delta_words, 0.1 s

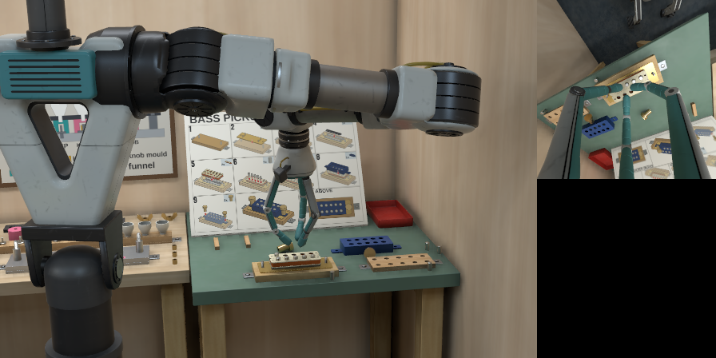R 39 573 1580, 0 99 10, -64 -8 77, 17, tips 0 -15 199, 13 7 199, -13 8 199. Base. Camera 653, -1 27 96, 100 3 0

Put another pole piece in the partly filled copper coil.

R right 41 down 1 near 23 tipaway 5 cw 18 tipleft 4 open 1t500500500i500500500m500500500 B500500500
